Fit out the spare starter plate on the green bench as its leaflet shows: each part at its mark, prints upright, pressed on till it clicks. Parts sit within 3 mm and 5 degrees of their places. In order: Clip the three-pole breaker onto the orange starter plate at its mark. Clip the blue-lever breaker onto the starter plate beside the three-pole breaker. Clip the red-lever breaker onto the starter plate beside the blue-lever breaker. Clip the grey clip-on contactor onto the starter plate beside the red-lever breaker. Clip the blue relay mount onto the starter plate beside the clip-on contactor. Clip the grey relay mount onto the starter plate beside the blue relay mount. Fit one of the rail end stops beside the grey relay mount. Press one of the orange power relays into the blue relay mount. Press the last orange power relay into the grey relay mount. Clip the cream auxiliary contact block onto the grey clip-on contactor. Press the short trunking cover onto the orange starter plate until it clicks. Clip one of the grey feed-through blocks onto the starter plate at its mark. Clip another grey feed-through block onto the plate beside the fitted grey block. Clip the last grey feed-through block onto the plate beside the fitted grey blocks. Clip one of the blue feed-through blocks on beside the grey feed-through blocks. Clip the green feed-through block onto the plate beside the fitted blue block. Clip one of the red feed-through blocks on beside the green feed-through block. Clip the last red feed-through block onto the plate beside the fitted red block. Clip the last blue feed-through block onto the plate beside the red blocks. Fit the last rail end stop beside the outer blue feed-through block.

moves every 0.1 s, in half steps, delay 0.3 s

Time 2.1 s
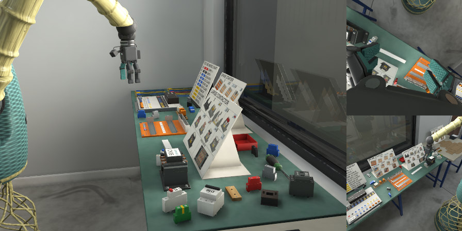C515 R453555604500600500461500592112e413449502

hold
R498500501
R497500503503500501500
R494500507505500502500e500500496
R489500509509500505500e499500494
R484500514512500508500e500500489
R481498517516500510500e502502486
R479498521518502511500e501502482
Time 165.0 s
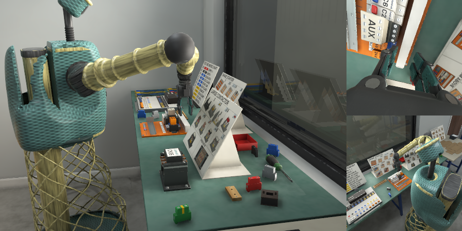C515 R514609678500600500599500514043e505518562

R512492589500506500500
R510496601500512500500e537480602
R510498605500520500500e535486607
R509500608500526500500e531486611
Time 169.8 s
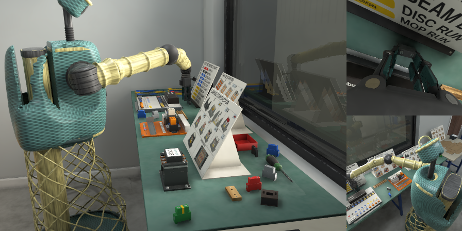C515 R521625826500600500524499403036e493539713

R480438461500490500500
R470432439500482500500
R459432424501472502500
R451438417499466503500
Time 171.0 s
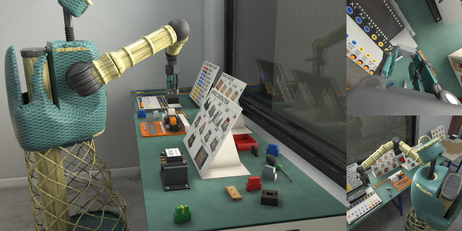C515 R494598787501600501576500436036e507504673

R414506427498452501500
R414508427498454501500
R414508427499456503500
R412506428499458503500
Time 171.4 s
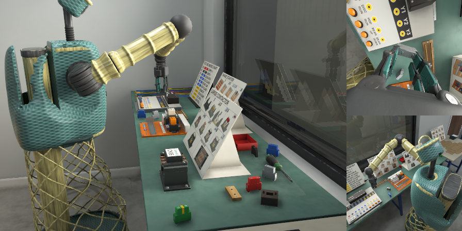C515 R473600769501600501596499472036e509500663

R414506427498464501500
R416504426498470501500
R422504430498482501500
R430506437498492501500
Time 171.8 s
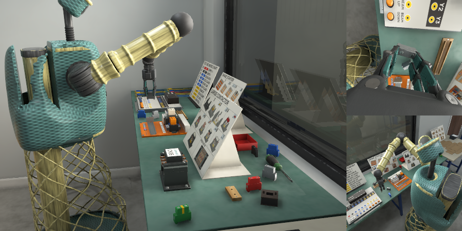C515 R457601755501600501600499497036e510498657

R449508455
R471510474
R488508488
hold
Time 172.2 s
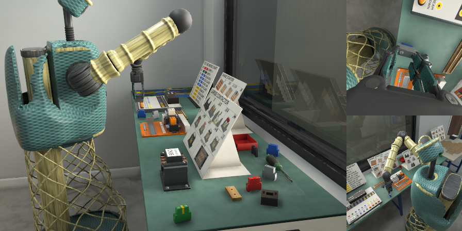C515 R443602742501600500600499506036e508494655

hold
hold
B500500495
B500500484
B500500468
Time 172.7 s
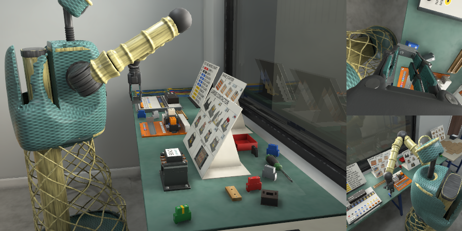C515 R441603740500600500600500506036e508494655

R501498497 B500500453
B500500441
B500500434
R499500498 B500500432
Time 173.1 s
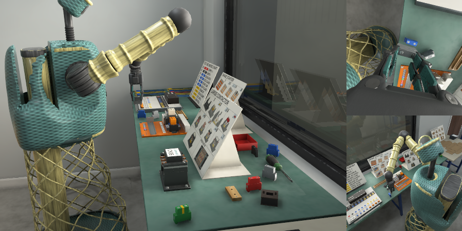C515 R446603735501600500600499499036e506494643

B500500435
B500500443
B500500454
R499500503 B500500469
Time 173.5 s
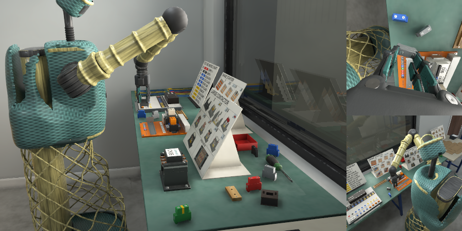C515 R457603716500600500598500480036e498494613

R500500504 B500500486
R500500504
hold
hold
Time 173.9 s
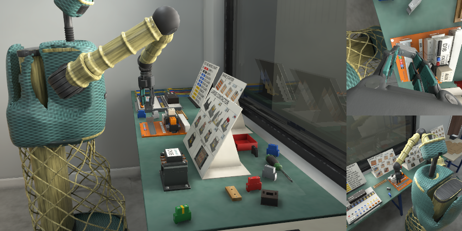C515 R462603704500600500595500468036e492494600

hold
R503508497500494500500
R506518493500484500500
R508528488500470500500
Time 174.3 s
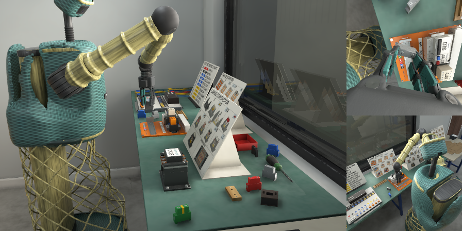C515 R462603705500600500595499468036e492494601

R509534485500458500500
R508540490501454502500
R507542497501454502500
R504538500502468499500
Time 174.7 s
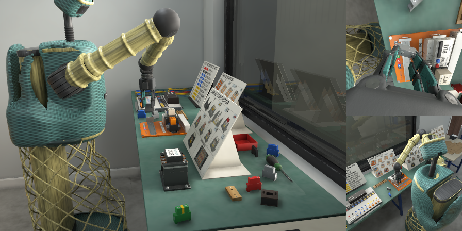C515 R463608703500600500599500484036e495499599

R502526504502482499500
R499512503
hold
R500500500
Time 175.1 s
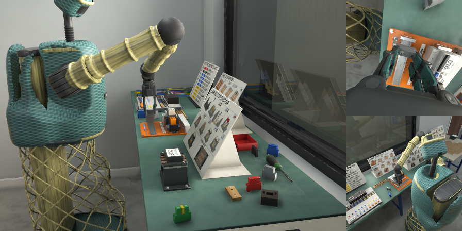C515 R465616702500600500599500512036e498506599

hold
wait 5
R498504505
R497510508
R497516508
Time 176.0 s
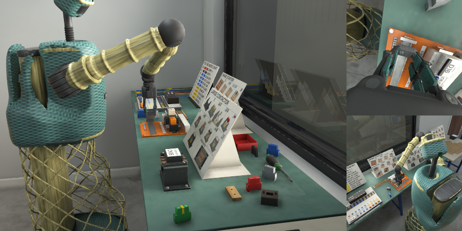C515 R465617702500600500599500514036e498507599

R499518507
R498516505
R500514504499500498500
R499516503
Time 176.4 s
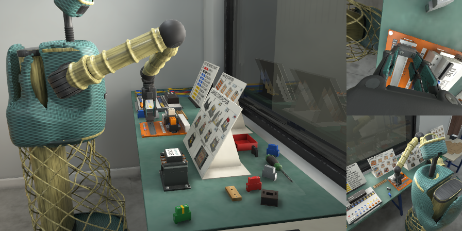C515 R464620704500600500599500514036e499508602

R499518503
R500520500498500501500
R499524498
R499530498496500502500
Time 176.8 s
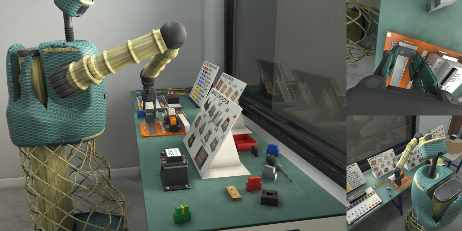C515 R464623704501600500599499514036e500509604

R501534497
R501536497494500501500
hold
hold
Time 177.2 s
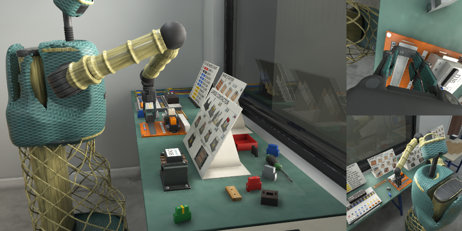C515 R464623704501600501599499514036e500510604

R500520500496500500500
R500508500499500498500
R500502500
R500496500
hold
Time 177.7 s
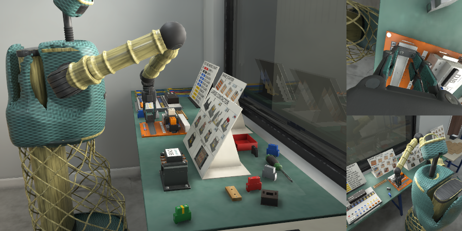C515 R464623704501600501599499514036e500509604

hold
R500496500500500500514
Re501504497
hold
R498500501
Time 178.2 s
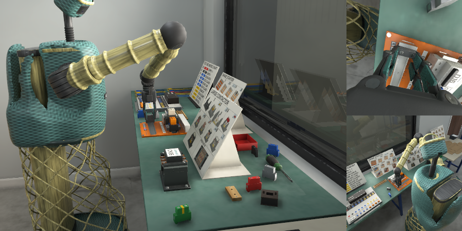C515 R464623704500600501599499514038e500509604

hold
hold
hold
R500488500
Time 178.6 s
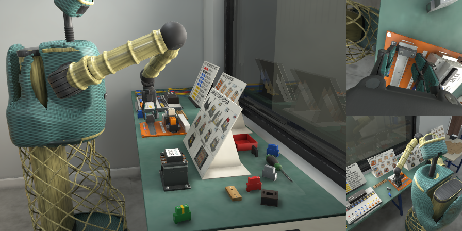C515 R464623704501600501599499514051e500510604

R500474500
R506460499
R516452497
R541446493
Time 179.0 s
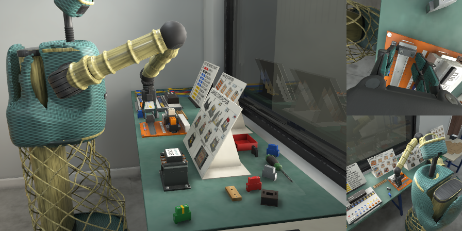C515 R464620704501600501599499514051e499508603

R562442487500500500527
R579442482
R588444476
R591448472499506498500e485498443
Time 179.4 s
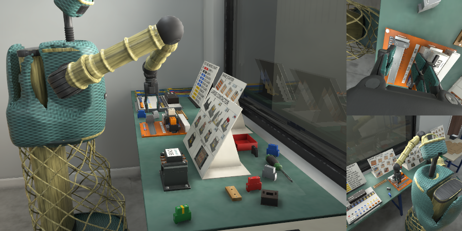C515 R472609703501600501599499514052e496503595

R591454468499512498500
R591458463498516501500
R592460461498520501500
R591462459499522498500
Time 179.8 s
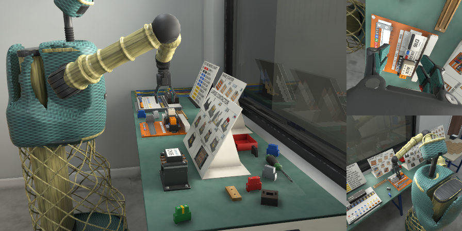C515 R492597697501600501600499510078e493502582

R591466454499524498500
R590468451499526498500
R590472446499526498500
R589476444499528498500
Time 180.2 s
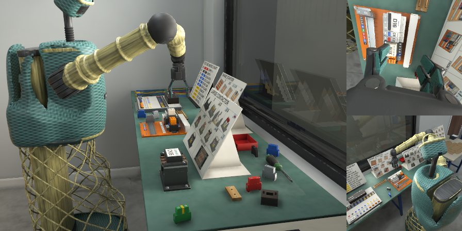C515 R511589687500600500600500494078e489501573

R587478441500528500500
R584480438500528500500
R582484434497528499500
R581486432497528499500
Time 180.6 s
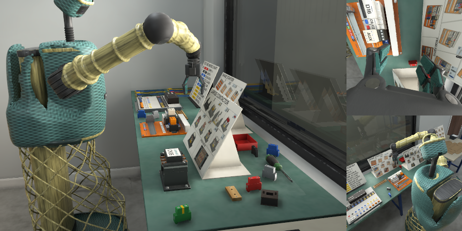C515 R531583675500600500596500473078e486502565

R581488431499528498500
R578492425499526498500e494516472
R575496422499524498500
R571500419499524498500
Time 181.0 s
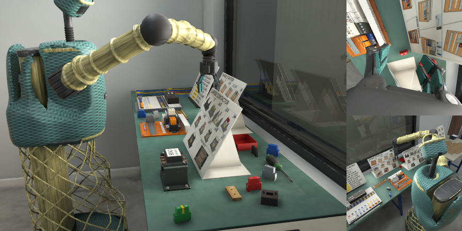C515 R549580660500600500589500454078e484503560

R568500418500522500500
R565502416500518500500
R562506415499516498500
R559510412497510499500
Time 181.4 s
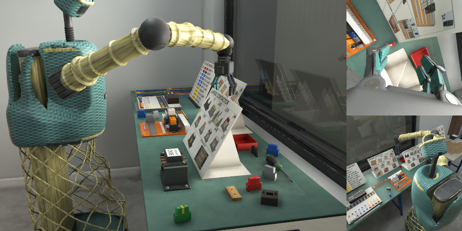C515 R564579642500600500579500439078e483507555

R555512409
R553514408499500498500
R547516406
R542518404
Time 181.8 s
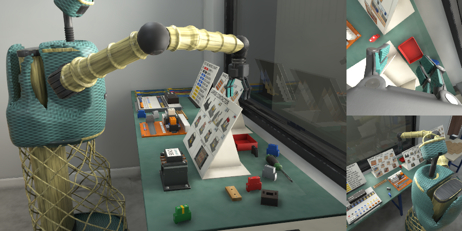C515 R577581622499600500574500433078e483511550

R539520401
R534522401
R530524401
R525528401
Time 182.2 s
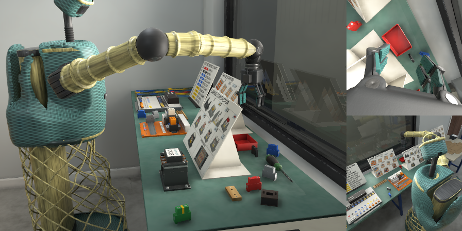C515 R587585601500600500574500433078e481516545

R520530399
R514530399
R509530399
R503534400
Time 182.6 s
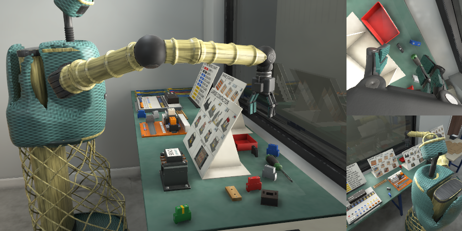C515 R593591579500600500574500433078e480522540

R497536401
R490536401
R484538402
R477540405
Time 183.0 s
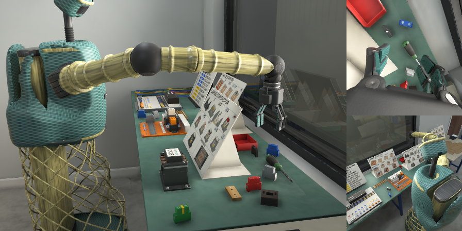C515 R593600554500600500574500433078e476527533

R469540407
R461538414
R459538429
R471530456
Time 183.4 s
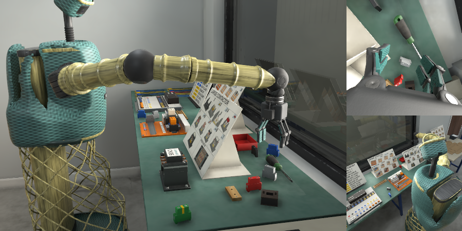C515 R589608536500600500574500433078e470532525

R485522482
R496510500
R496502502
R498496501
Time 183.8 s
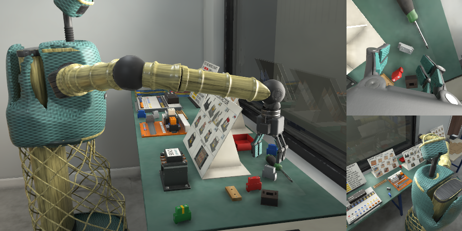C515 R583615525500600500574500433078e464536518

hold
hold
R502500504
R500498504500500500477
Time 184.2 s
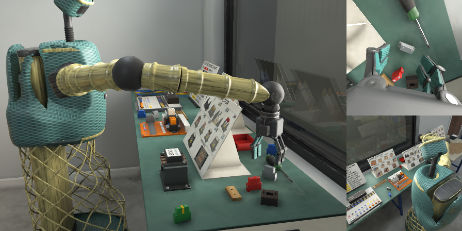C515 R582615524500600500574500433078e464536518

R499502503500504500500
R499508498500506500500
R498520496500510500500
R499530498500510500500
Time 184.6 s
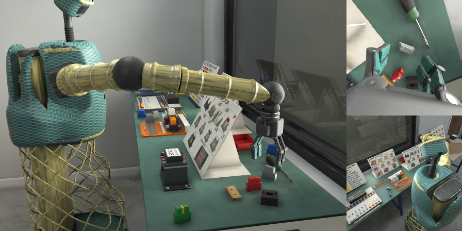C515 R582616525500600500573500432066e464536518

R497532499500506500500
R498530501500502500491
R498522501
R501514502500500500481
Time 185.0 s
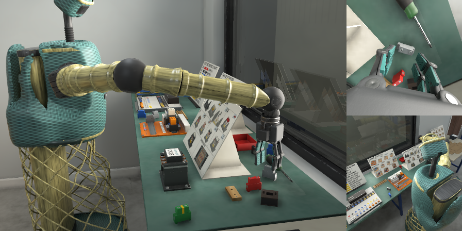C515 R582622524500600500569500428055e465538518

R501506502
R498504501
R498504501
hold
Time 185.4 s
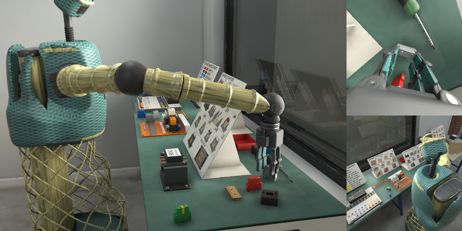C515 R582625524500600500569500428037e466540519

hold
R498492501
R499476503
R499446507
R498422514
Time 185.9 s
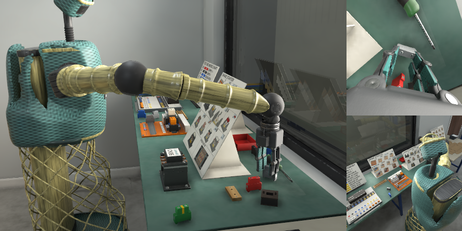C515 R582625524500600500569500428036e465539519

R498406525
R497398537
R494398545
R492400550
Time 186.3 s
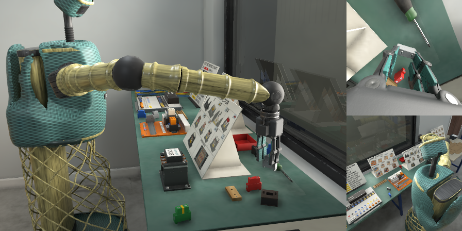C515 R582610527500600500569500428036e464533518

R489404553e494466505
R487408559
R482412561
R478414567
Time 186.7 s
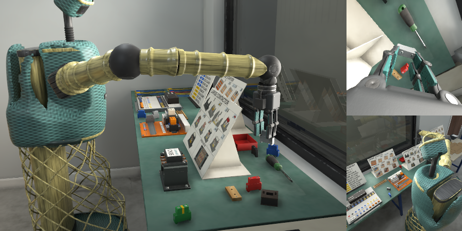C515 R581589537500600500569500428036e462524519

R473418571
R470424575
R465432577
R459440580
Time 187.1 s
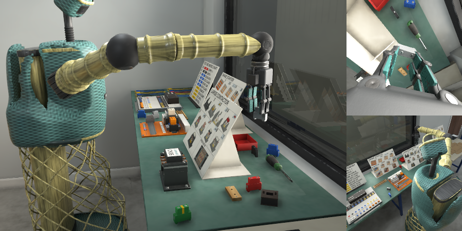C515 R576571551500600500569500427036e459516521

R452448583
R449456587
R446466588
R441476588
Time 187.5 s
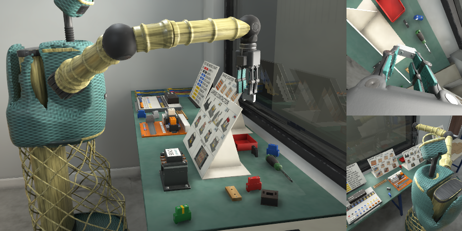C515 R567557568500600500569499428036e457509522

R437484590
R436492591e495488502
R435500589501498502500e496492502
R434508587501494502500
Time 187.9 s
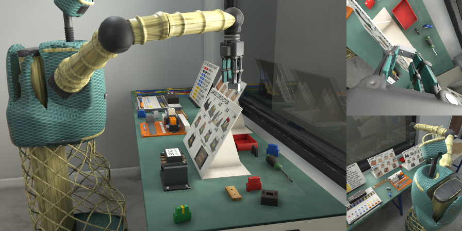C515 R555552587501600500569499427036e454504522

R434514587501488502500
R433520585501482502500
R433524585503476501500
R432528583503474501500
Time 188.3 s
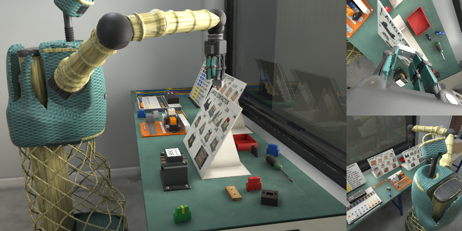C515 R541553605500600499572499431036e454501523

R433530581501472502500
R434534582500470500500
R434538582503468501500e525502522
R435540580503468501500e530508524
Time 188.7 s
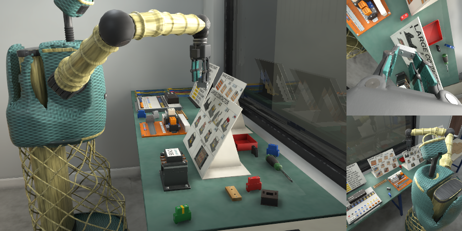C515 R527558623500600499584499445036e456499526

R436542577501466502500
R436544577501466502500
R435546580503468501500
R434546578503468501500
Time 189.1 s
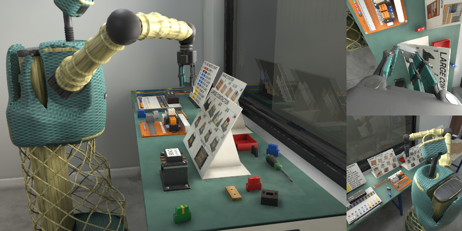C515 R513567640501600499594499467036e462499532

R438548576501468502500
R438550576501470502500
R438552576503472501500
R439554574503474501500e549510565
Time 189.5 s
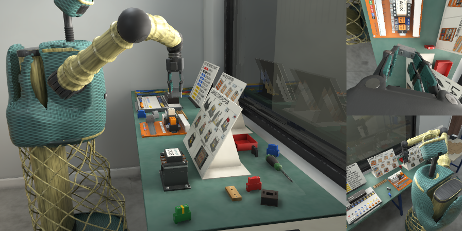C515 R499577656500600499600499490036e470498542

R441556573503478501500e551512574
R442556575501482502500e550510581
R442558575500488500500e550510585
R443560572e546510591
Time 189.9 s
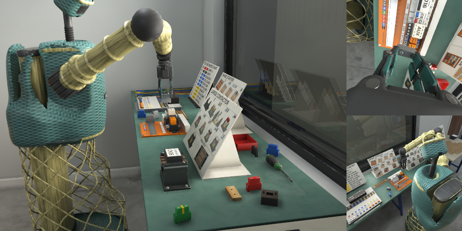C515 R486588672500600499600500509036e480498557

R445564569
R446566566
R454566558
R462564548
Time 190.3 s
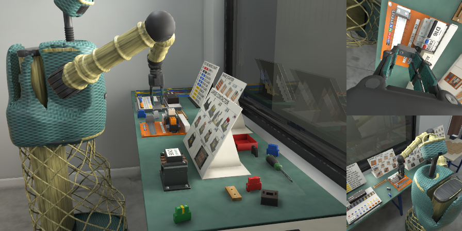C515 R472603690500600499599500514036e490500578

R476550530
R491534513
R497516503
hold
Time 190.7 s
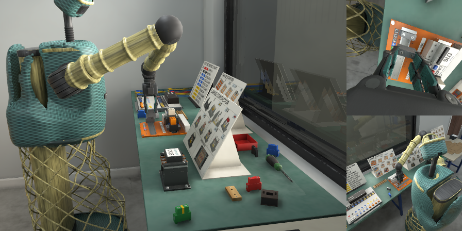C515 R466614698501600499599500515036e497504595

hold
hold
R500500500
hold
hold
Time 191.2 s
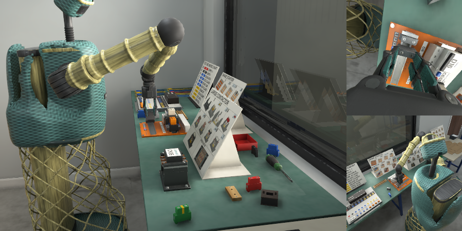C515 R465617699500600500599500514036e497506596

hold
R498504505
R498510510
R499514512
R500514509
R498514505
R497514503
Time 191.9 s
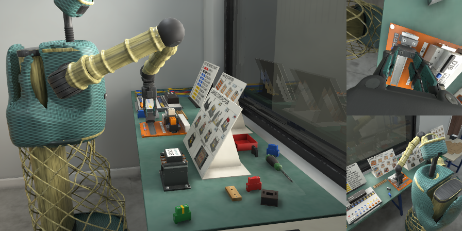C515 R465619700500600499599500514036e498507599

R499516503
R501518502
R500520500
R500524500497502499500
